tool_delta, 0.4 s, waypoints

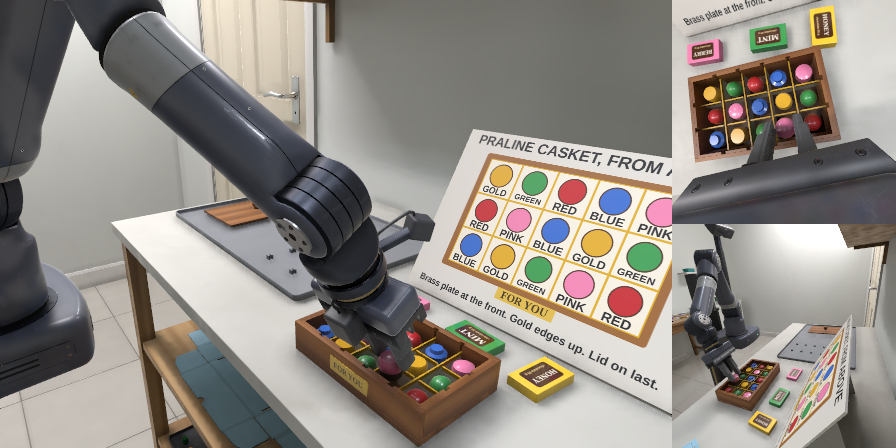R 66 324 464, 35 88 32, 69 -1 -72, 28. Base. Camera 393, 0 34 94, 100 -1 0

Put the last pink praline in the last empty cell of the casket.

R491500517500500500515 B500500500
